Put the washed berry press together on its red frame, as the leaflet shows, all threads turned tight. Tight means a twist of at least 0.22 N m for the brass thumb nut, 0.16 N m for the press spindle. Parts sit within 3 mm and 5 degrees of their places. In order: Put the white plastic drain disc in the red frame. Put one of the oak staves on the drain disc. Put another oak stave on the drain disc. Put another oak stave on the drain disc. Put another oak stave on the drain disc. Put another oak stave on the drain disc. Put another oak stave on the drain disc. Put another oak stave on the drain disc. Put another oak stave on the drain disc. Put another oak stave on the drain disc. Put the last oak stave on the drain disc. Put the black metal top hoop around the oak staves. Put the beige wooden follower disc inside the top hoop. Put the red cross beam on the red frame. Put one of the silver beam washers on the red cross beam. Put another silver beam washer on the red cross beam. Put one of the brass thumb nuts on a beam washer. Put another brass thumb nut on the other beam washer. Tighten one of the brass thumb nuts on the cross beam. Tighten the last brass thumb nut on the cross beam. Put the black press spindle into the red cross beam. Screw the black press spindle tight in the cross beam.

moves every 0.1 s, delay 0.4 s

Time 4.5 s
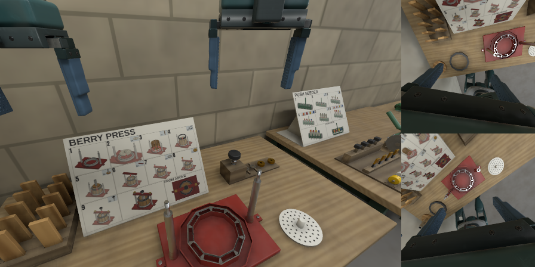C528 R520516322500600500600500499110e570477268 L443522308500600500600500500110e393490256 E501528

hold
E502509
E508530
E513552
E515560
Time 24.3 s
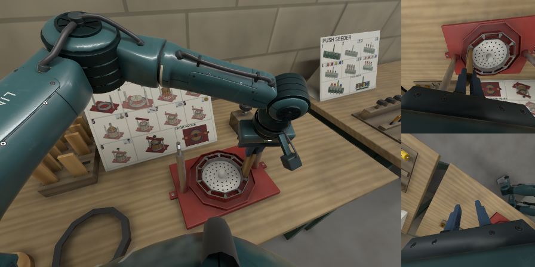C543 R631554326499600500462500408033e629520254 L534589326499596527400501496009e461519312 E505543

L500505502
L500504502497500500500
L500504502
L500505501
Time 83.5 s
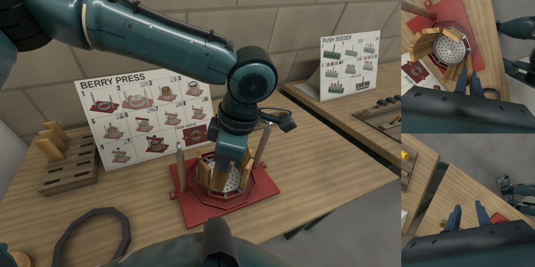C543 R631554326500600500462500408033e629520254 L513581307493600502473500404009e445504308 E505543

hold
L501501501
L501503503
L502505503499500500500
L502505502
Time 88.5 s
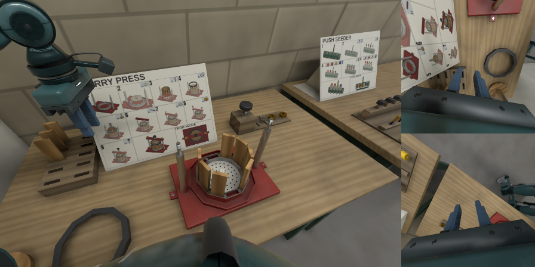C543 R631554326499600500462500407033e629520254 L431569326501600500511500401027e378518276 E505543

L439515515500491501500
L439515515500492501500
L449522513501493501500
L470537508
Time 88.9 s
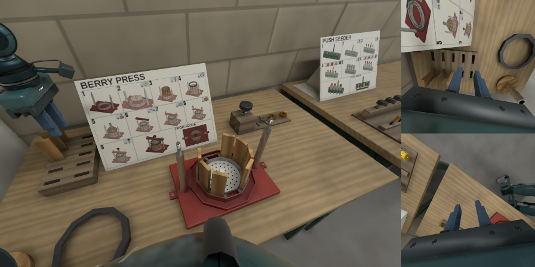C543 R631554326499600500462500408033e629520254 L404575332501600500523500403027e372526266 E505543

L487543504500498501500
L496534501500499501500
L499521501
L500509500
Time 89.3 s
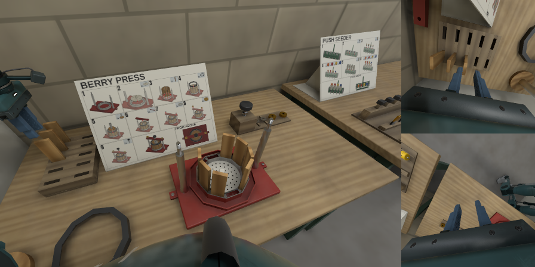C543 R631554326499600500462500408033e629520254 L381584337501600500534500406027e370530263 E505543

hold
hold
L500500500500500500473
hold
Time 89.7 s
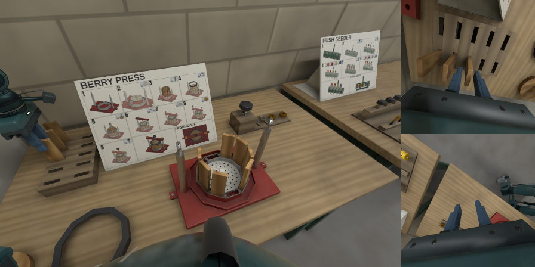C543 R631554326499600500462500408033e629520254 L379596338500600500535500406027e370533264 E505543

hold
hold
hold
hold
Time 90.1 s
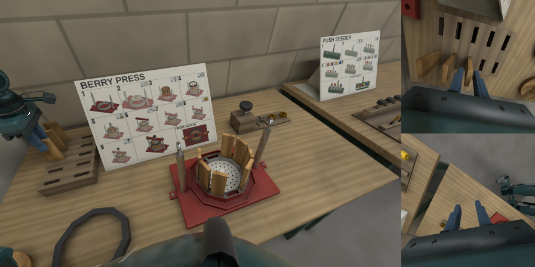C543 R631554326499600500462500408033e629520254 L379596338500600500535500406018e370533264 E505543

L500498500
L500488500e500495498
L500474500e500493498
L504459500e501491500
L510449500500499500500e502489502
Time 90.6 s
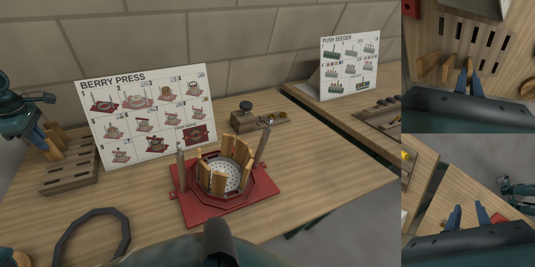C543 R631554326499600500462500408033e629520254 L379596338500600500535500406009e370533264 E505543

L525449499499496501500e504487506
L540454499499494501500e507483512
L547457499499493501500e510480516
L548460499499493500500e512478517
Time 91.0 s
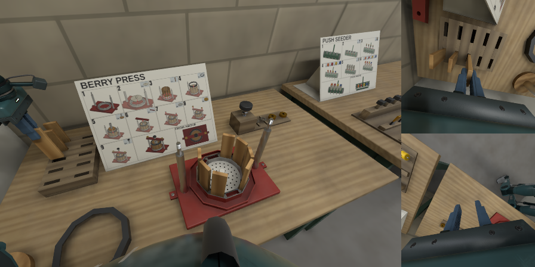C543 R631554326500600500462500408033e629520254 L380583338500600500535500406009e370531263 E505543

L553472499499492500500e514479518
L559487499499491501500e516481521
L563495500500491501500e519482523
L564497500500491500500e523481525
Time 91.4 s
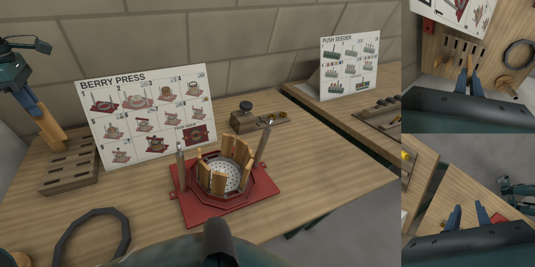C543 R631554326500600500462500408033e629520254 L398562338499600500544500410009e373523268 E505543

L564498499499491500500e527481526
L564499499499490500500e531482527
L564499499499490500500e535483527
L564498500500491500500e539483526
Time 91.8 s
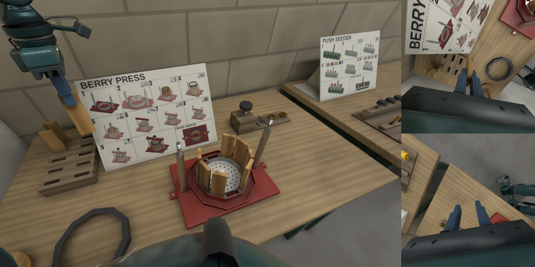C543 R631554326500600500462500408033e629520254 L424556338497600499556501417009e380514277 E505543

L564498500500491500500e543484525
L564498499499490500500e547487523
L564498500499490499500e550489520
L564498500500491499500e552492517
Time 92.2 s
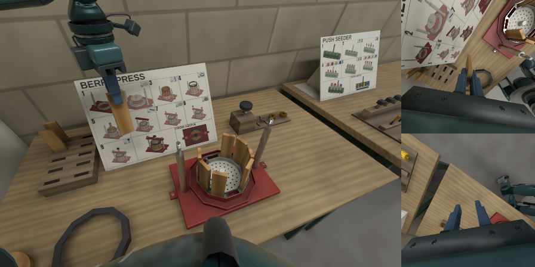C543 R631554326500600500462500408033e629520254 L453555337496600497567500426009e394506290 E505543

L563501500500491500500e554495515
L559508499500491500500e552500513
L537529500e531510511
L513551501500498499500e509520512
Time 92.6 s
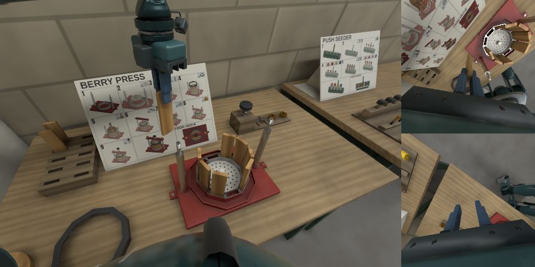C543 R631554326500600500462500408033e629520254 L481554337496600495577500437009e416499300 E505543

L500560502e499523512
L498556502
L500542501
L500527500
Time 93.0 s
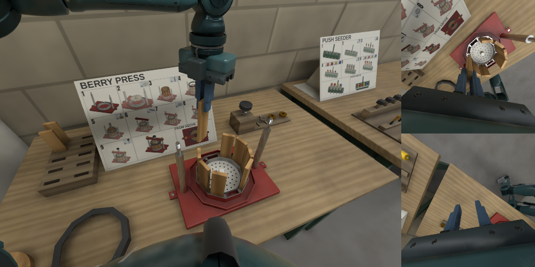C543 R631554326499600500462500408033e629520254 L502563336496600495583501445009e436500306 E505543

L500513500
L499504500
hold
L500500500
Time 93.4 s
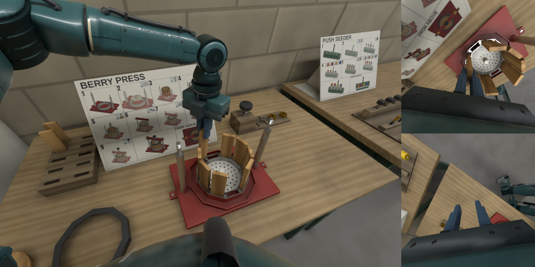C543 R631554326499600500462500407033e629520254 L502584337497600495584500445009e436510311 E505543

hold
L501502500
L501504499
L501505499
L501505499
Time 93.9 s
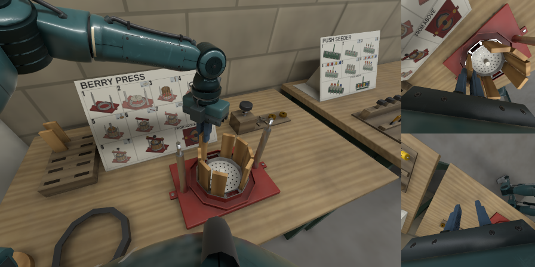C543 R631554326500600500462500408033e629520254 L502587337497600495584500445009e436512311 E505543

L501505500
L501503501
L501501502
L500502501502500500500
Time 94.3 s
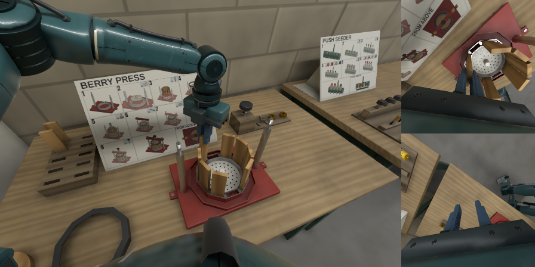C543 R631554326499600500462500408033e629520254 L502589336497600495583500445009e437512312 E505543

L499503499503500499500
L498503498503500498500
L498504499502500498500
L499504499502500498500
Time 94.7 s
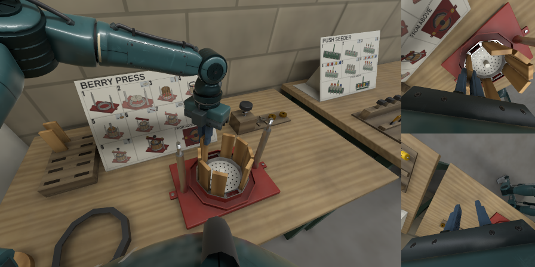C543 R631554326499600500462500408033e629520254 L502590337497600495583500445009e437513312 E505543

L499504498502500499500e497496498
L499505499502500499500
L500505499
L500506500
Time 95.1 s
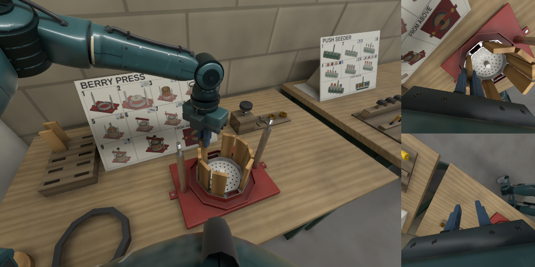C543 R631554326499600500462500408033e629520254 L502592336499600499583500445009e435513312 E505543

L500505500
hold
hold
L500501500500500500518
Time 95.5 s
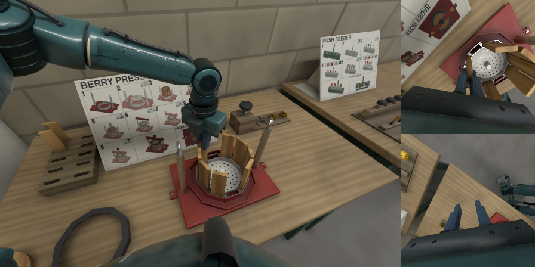C543 R631554326499600500462500408033e629520254 L501594335501600501583500445009e434513312 E505543

hold
hold
hold
hold
hold
